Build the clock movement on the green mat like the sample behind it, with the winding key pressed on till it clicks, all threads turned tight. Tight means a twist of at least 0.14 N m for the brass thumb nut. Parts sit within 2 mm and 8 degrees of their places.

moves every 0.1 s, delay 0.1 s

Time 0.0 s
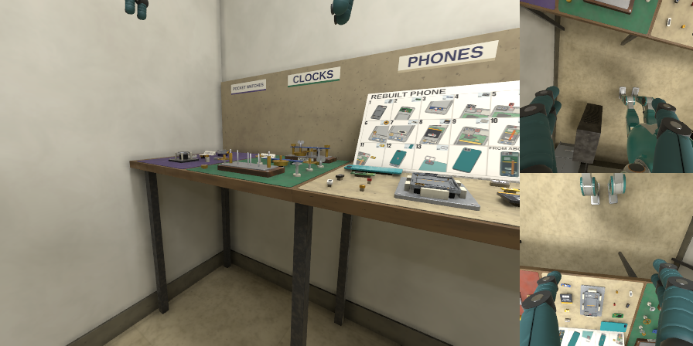C512 R536470306500600501410500544126t500425646i512574647m488574647e591425257 L457446353500600500590500457126t500575645i512426647m488426647e410423307 E526511

hold
R500497500e502506505 L500497500
R499488499e503513512 L499488499e499489497
R500479499501500499500e501511514 L499479498501500500500e500480496
R500474499e498505512 L500473498e501477496
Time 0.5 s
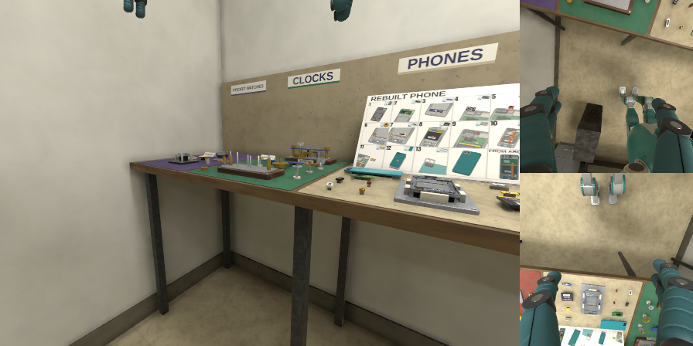C512 R536470305500600501410500544126t500425646i512574647m488574647e592430258 L457445353500600501590500457126t500575645i512426647m488426647e410424306 E526511

R500471499e495500510 L500470499501500499500e503477498
R500476500e494497507 L500476500e502479499
R500482501e494497505 L500482501500500500500e501480499
R500487501e495498503 L500487501499500501500e501480499
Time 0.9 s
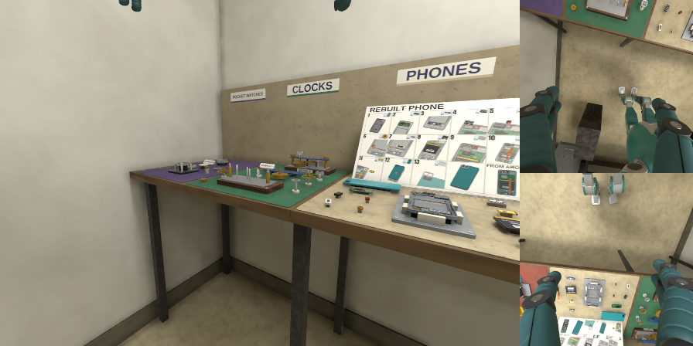C512 R535468304500600502410500544126t500425646i512574647m488574647e590441261 L456444351501600502590500457126t500575645i512426647m488426647e410424304 E526511

R501496502499500500500e497501502 L501495502e500486500
R501503502 L501503503
L501504502499500500500
hold
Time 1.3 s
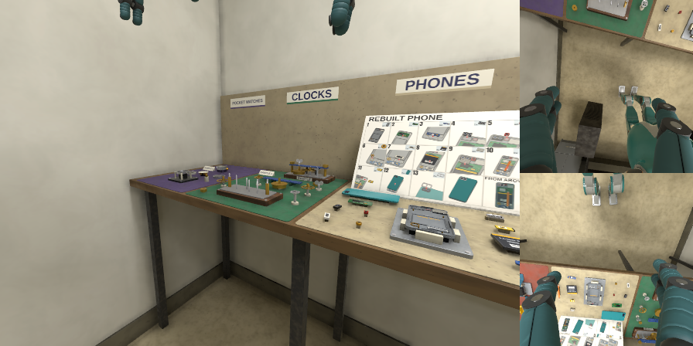C512 R535474304500600500410500544126t500425646i512574647m488574647e588448262 L456450351500600500590500457126t500575645i512426647m488426647e410426303 E526511

L500497499
hold
B501501500
B502503499
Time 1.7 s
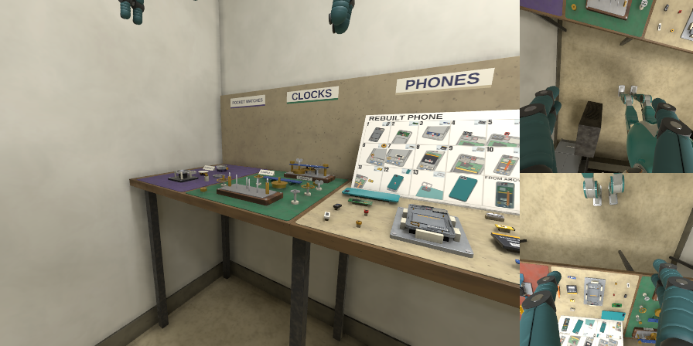C512 R535473304500600501410500544126t500425646i512574647m488574647e588448262 L456449351500600500590500457126t500575645i512426647m488426647e410426303 E526511

B504506499
B506509498
B509511498
B511514497
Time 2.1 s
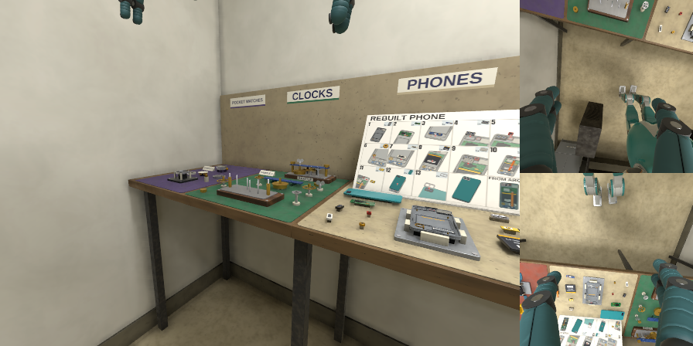C511 R535473304500600501410500544126t500425646i512574647m488574647e588448261 L456449351500600500590500457126t500575645i512426647m488426647e410426303 E526511

B513517497
B514520496
B516522496
B518525495
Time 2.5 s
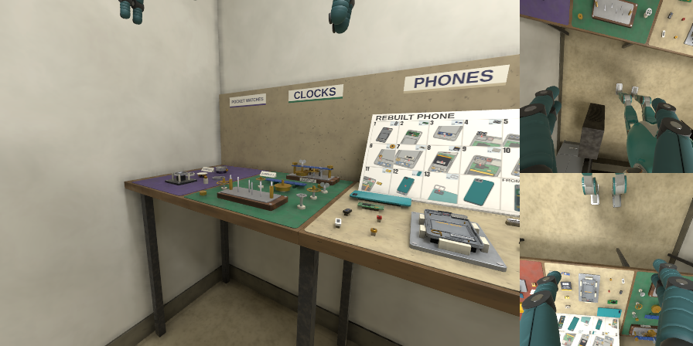C512 R535473304500600501410500544126t500425646i512574647m488574647e588447261 L456449351500600500590500457126t500575645i512426647m488426647e411426302 E526511

B520527495
B522529494
B523531494
B525533493
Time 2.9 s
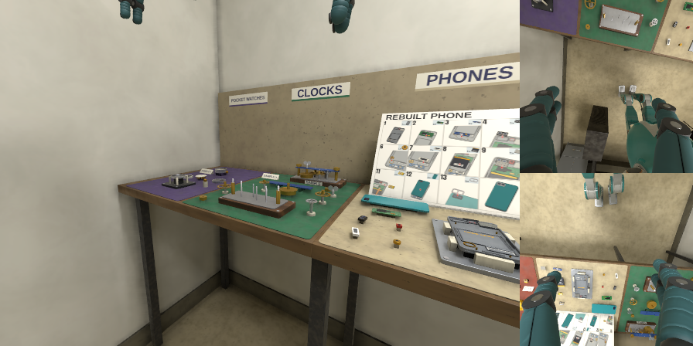C512 R535473304500600501410500544126t500425646i512574647m488574647e588447260 L456449351500600500590500457126t500575645i512426647m488426647e411425301 E526511

B526534493
B527535493
B527537493
B528538493
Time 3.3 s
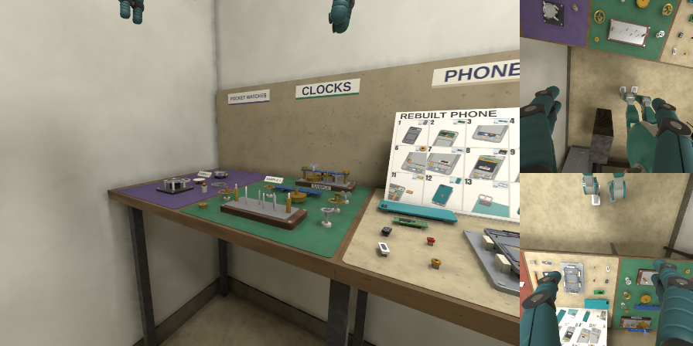C512 R535473304500600501410500544126t500425646i512574647m488574647e589447260 L456449351500600500590500457126t500575645i512426647m488426647e411425301 E526511

B529538492
B529539492
B529539492
B530540492
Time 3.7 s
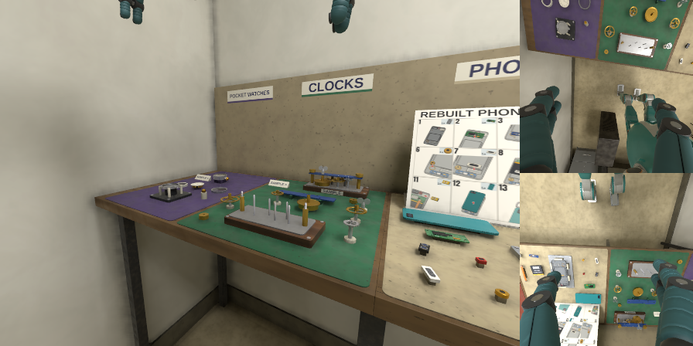C512 R535473304500600501410500544126t500425646i512574647m488574647e589447260 L456449351500600500590500457126t500575645i512426647m488426647e411425301 E526511

B530540492
B530540493
B529539493
B529538492
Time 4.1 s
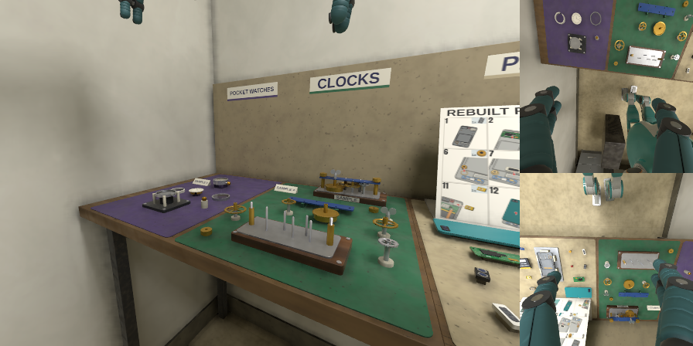C512 R535473304500600501410500544126t500425646i512574647m488574647e589447259 L456449351500600500590500457126t500575645i512426647m488426647e411425301 E526511

B528537492
B528537493
B526536493
B525534493
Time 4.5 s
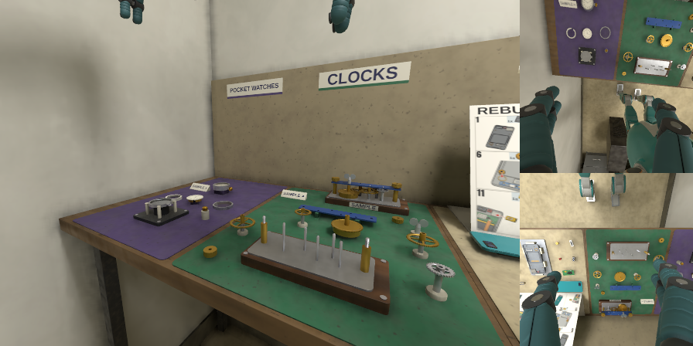C512 R535473304500600501410500544126t500425646i512574647m488574647e589447260 L456449351500600500590500457126t500575645i512426647m488426647e411425301 E526511

B524532494
B523530494
B521528494
B520526495
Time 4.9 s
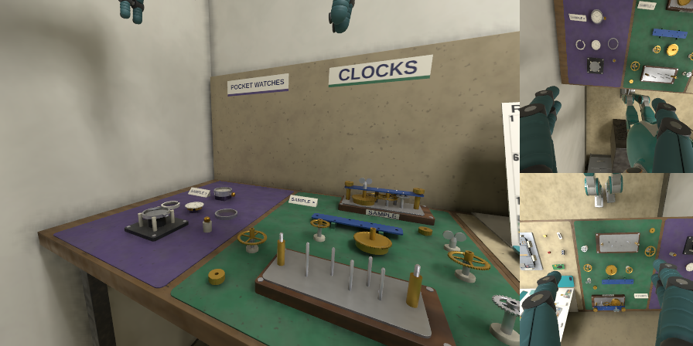C512 R535473304501600501410500544126t500425646i512574647m488574647e588447260 L456449351500600500590500457126t500575645i512426647m488426647e411425301 E526511

B518524496
B516522496
B514520496
B512517496
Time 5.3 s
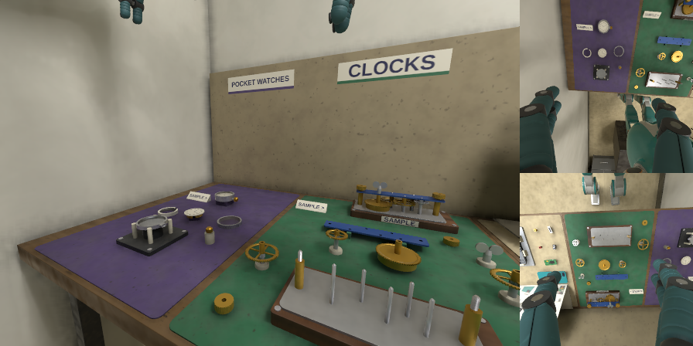C512 R535473304501600501410500544126t500425646i512574647m488574647e588447261 L456449351500600500590500457126t500575645i512426647m488426647e411425302 E526511

B510514497
B508511498
B506508499
B504505499
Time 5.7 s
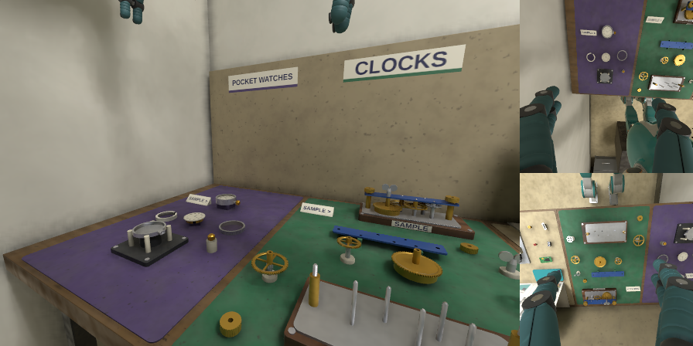C512 R535473304501600501410500544126t500425646i512574647m488574647e588447261 L456449351500600500590500457126t500575645i512426647m488426647e410425303 E526511

hold
hold
hold
hold
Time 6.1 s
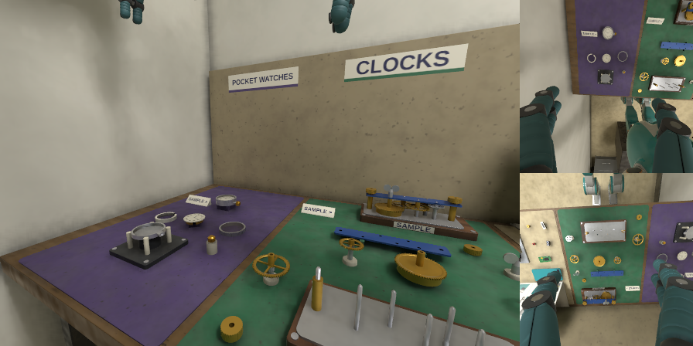C512 R535473304501600501410500544126t500425646i512574647m488574647e588447262 L456449351500600500590500457126t500575645i512426647m488426647e410425303 E526511

hold
E499501
E486514
E459540
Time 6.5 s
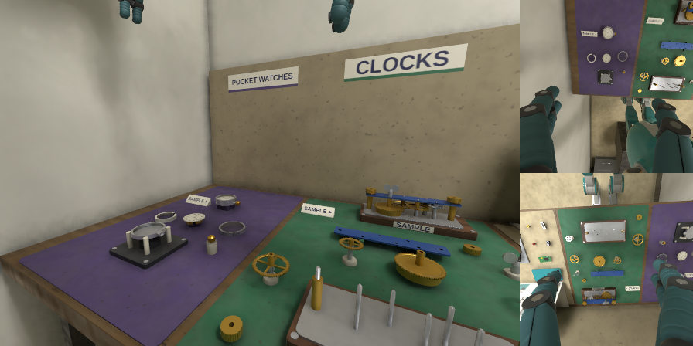C512 R535473304501600501410500544126t500425646i512574647m488574647e587447262 L456449351500600500591500458126t500575645i512426647m488426647e410425303 E526511

E429570
E410588
E413586
E437562
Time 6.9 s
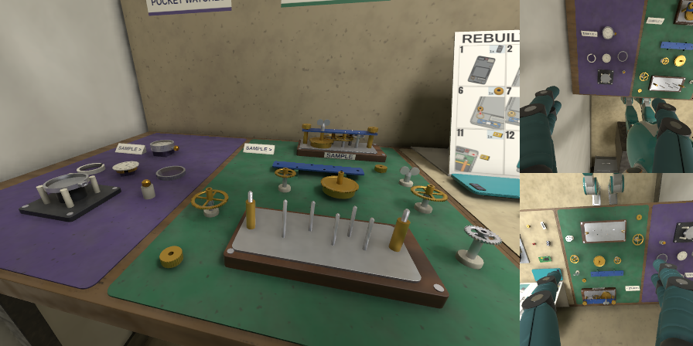C528 R511466310500600501401500516126t500425646i512574647m488574647e574441285 L422442333500600500599500485126t500575645i512426647m488426647e392419274 E510527

hold
hold
hold
hold
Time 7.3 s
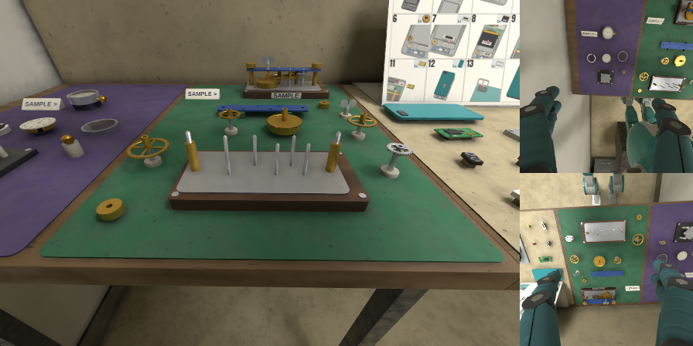C537 R497463312500600501400500500126t500425646i512574647m488574647e563437297 L406438320500600500600500502126t500575645i512426647m488426647e385415256 E500537

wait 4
R500501502501501501500
R500503506502502502500
R501505509504504502500
R501507512506505503500
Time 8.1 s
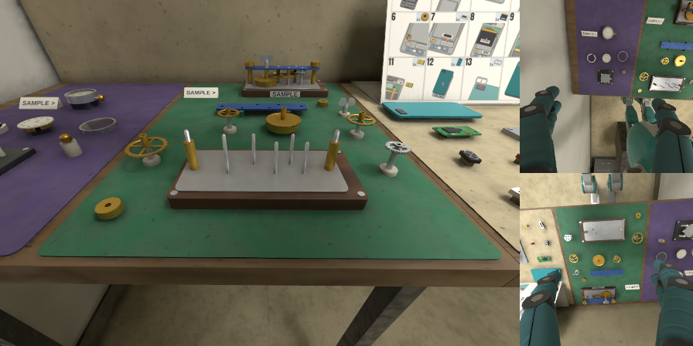C537 R497463313499600502400499501126t500425646i512574647m488574647e563437298 L405438319500600500600500502126t500575645i512426647m488426647e385415256 E500537

R501509516507506504500
R503510520509508505500
R503510522510509507500
R504510525512509508500
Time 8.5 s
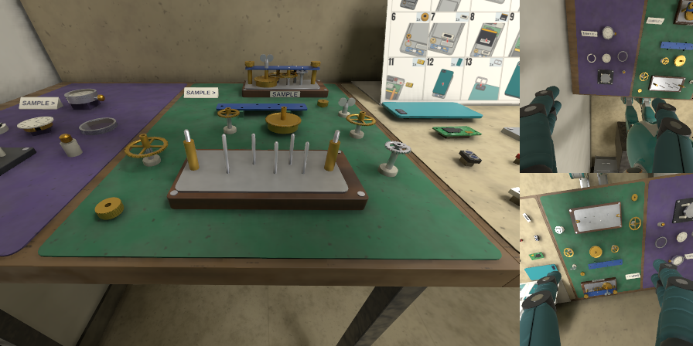C537 R497467320494599513401492510126t500425646i512574647m488574647e568440298 L405438319500600500600500502126t500575645i512426647m488426647e385415256 E500537

R505510527514509509500
R506510530515510509500
R507509531516510510500
R508507531517509511500
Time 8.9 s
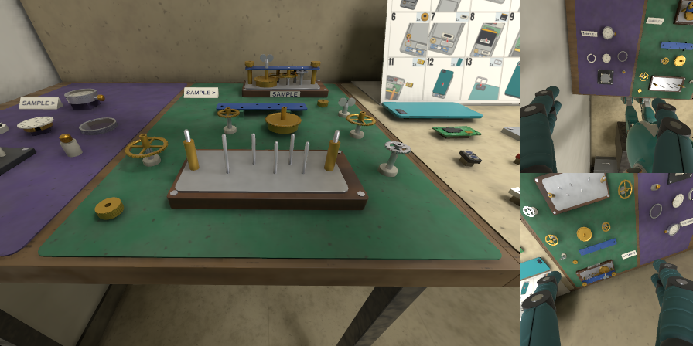C537 R499471332484593533405477521126t500425646i512574647m488574647e576445298 L405438319500600500600500502126t500575645i512426647m488426647e385415256 E500537

R509504530519507512500
R510501528520506513500
R510498524521504513500e530515490
R509495519522502514500e530514488
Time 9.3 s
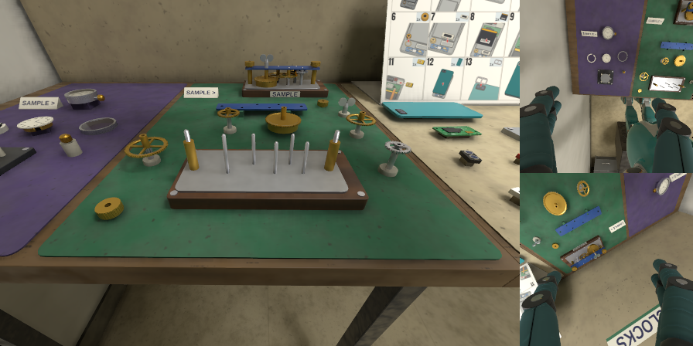C537 R502472344475579556412457522126t500425646i512574647m488574647e586452296 L405438319500600500600500502126t500575645i512426647m488426647e385415256 E500537

R508493513522500514500e531515486
R507492506522497513500e529517485
R500481502525490509500e525512485
R488465501531482500500e517505489
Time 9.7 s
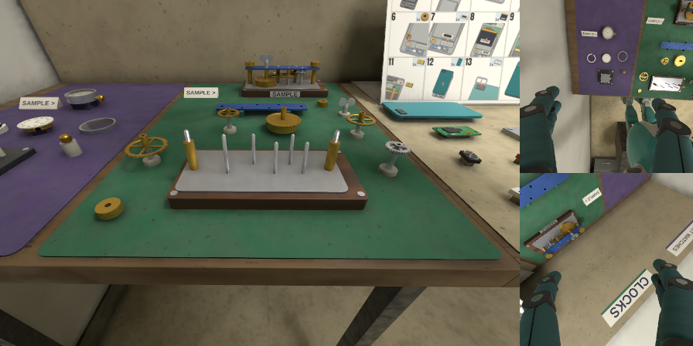C537 R505468352461547579426433503126t500425646i512574647m488574647e599458290 L405438319500600500600500502126t500575645i512426647m488426647e385415256 E500537

R479453498537478491500
R476451491541477487500
R477452484544478484500
R477455480548479480500
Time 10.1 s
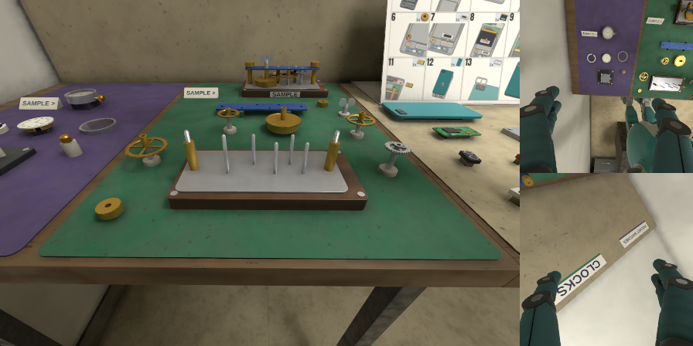C537 R497450350438510578429452449126t500425646i512574647m488574647e605459287 L405438319500600500600500502126t500575645i512426647m488426647e385415256 E500537

R478462476551481478500e503499498
R479470471553483477500e502501499
R481480466553484476500e501500499
R484489463554485476500
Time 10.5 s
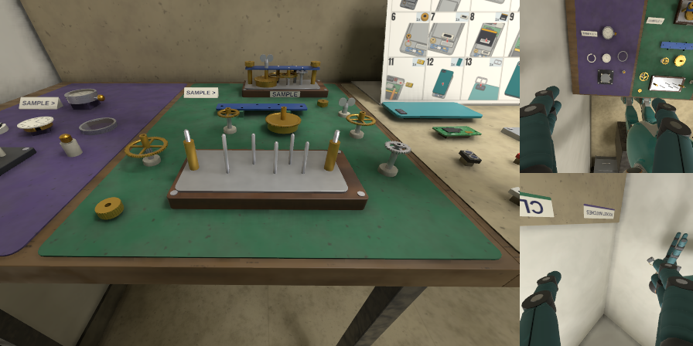C537 R488433339417482553444525421126t500425646i512574647m488574647e606457286 L405438319500600500600500502126t500575645i512426647m488426647e385415256 E500537

R487500463555486477500
R490512464555486476500
R494521467554485476500
R499529471553484477500e501497499
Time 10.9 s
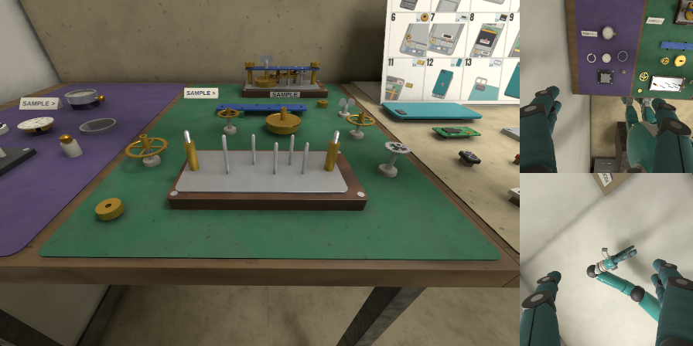C537 R482433322403485518479591463126t500425646i512574647m488574647e607456285 L405438319500600500600500502126t500575645i512426647m488426647e385415256 E500537

R505536476551483477500
R511541481549482477500
R516544488546481477500
R522547493543480477500
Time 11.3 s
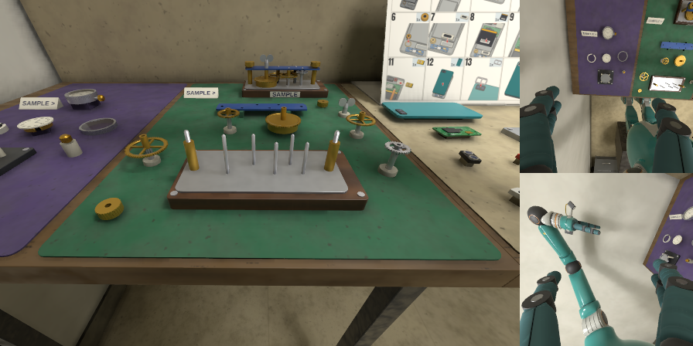C537 R484448311401515492511592538126t500425646i512574647m488574647e608455284 L405438319500600500600500502126t500575645i512426647m488426647e385415256 E500537

R527546499540480477500
R532544503536479477500
R535540507532479477500
R539537510528479476500
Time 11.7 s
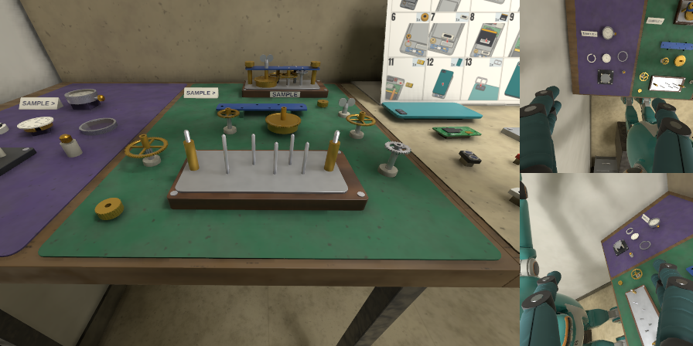C537 R496469310417553485515548587126t500425646i512574647m488574647e609454284 L405438319500600500600500502126t500575645i512426647m488426647e385415256 E500537

R541532511524480477500
R543528512521480477500
R543523513518481478500e500499500
R542518513515483479500
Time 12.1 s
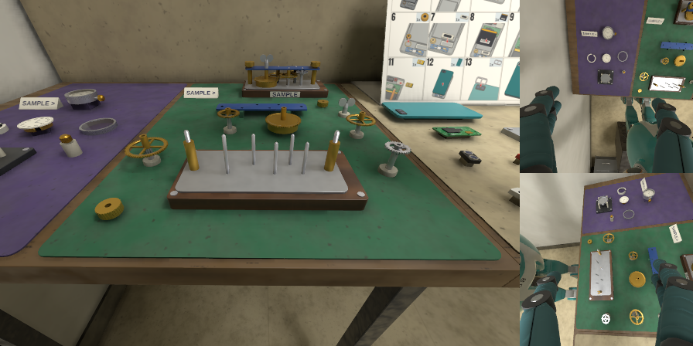C537 R514484316444582489495510599126t500425646i512574647m488574647e609451283 L405438319500600500600500502126t500575645i512426647m488426647e385415256 E500537

R540514511511485480500
R538510510509486481500e499497500
R535507509507487483500e499501501
R531505508505489485500
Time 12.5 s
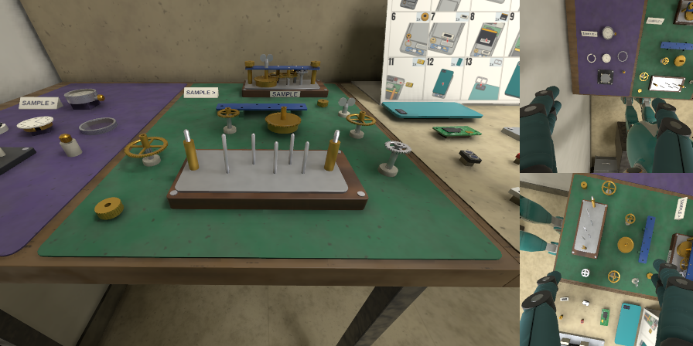C537 R532491321472596496472496596126t500425646i512574647m488574647e610451282 L405438319500600500600500502126t500575645i512426647m488426647e385415256 E500537

R528503506503491487500
R524500505502492489500
R520500504502494490500
R515500503501496492500e499501501
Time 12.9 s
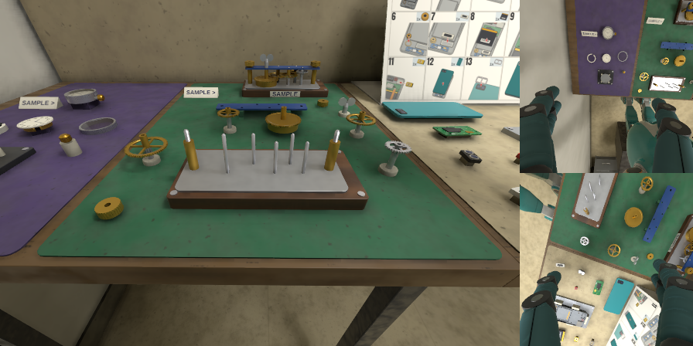C537 R544492324489599499459497591126t500425646i512574647m488574647e610450282 L405438319500600500600500502126t500575645i512426647m488426647e385415256 E500537

R511500502501497495500e499502501
R506500501500498497500e500501500
R503500500
hold
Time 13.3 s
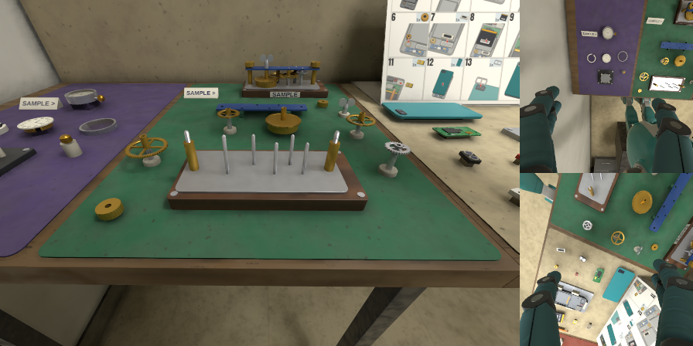C537 R551492325500600500453500588126t500425646i512574647m488574647e610450282 L405438319500600500600500502126t500575645i512426647m488426647e385415256 E500537

R500500500
hold
R499500500t500502500i500498500m500498500
R495504501t500511500i500489500m500489500
R488509503t500512500i500488500m500488500
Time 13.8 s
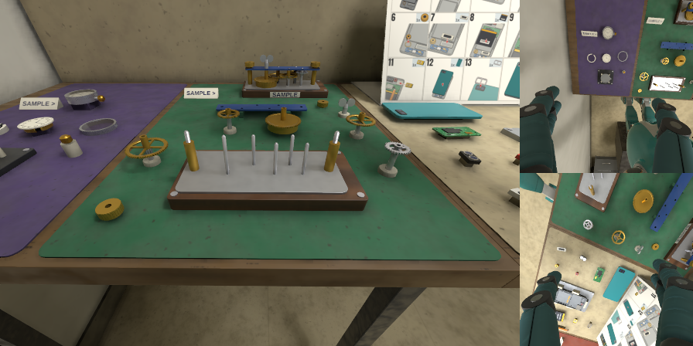C537 R551492325500600500453500588126t500425646i512573647m488573647e610450282 L405438319500600500600500502126t500575645i512426647m488426647e385415256 E500537

R479517505t500511500i500489500m500489500
R471524507t500508499i500490499m500490499
R465529508t500506500i500489500m500489500
R462531509t500505500i500489500m500489500
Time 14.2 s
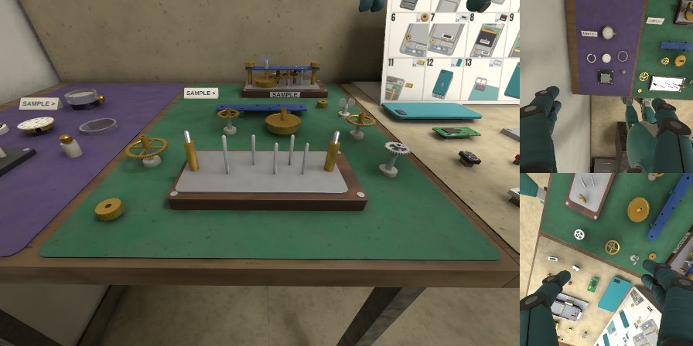C537 R540500328500600500453500588099t500440646i512557647m488557647e604454287 L405438319500600500600500502126t500575645i512426647m488426647e385415256 E500537

R461531509t500506500i500488500m500488500
R460531509501500500500t500507500i500491500m500491500
R461531508t500508500i500496500m500495500
R462531508t500509500i500497500m500497500
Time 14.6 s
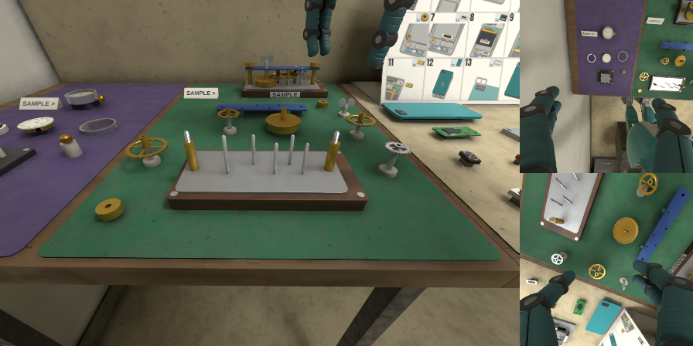C537 R523514331500600500453500588080t500448646i512545647m488545647e591461295 L405438319500600500600500502126t500575645i512426647m488426647e385415256 E500537

R467527508t500499500
R472523507t500507500i500490499m500490499
R482515504t500503500i500499500m500499500
R489509502t500505500
